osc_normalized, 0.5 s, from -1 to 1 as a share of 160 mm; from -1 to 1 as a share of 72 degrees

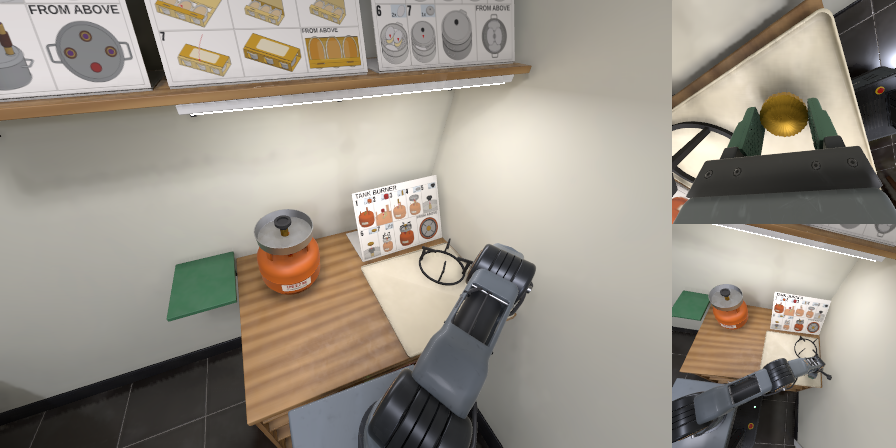R 342 -536 45, -5 -21 -98, -96 29 -1, 55. Base. Camera 20 140 842, 72 -23 -66, -31 -95 0

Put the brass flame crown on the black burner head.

[0.264, 0.489, 0.409, 0.002, -0.002, 0.208, 0.06, 0.000, 0.000, 0.000]
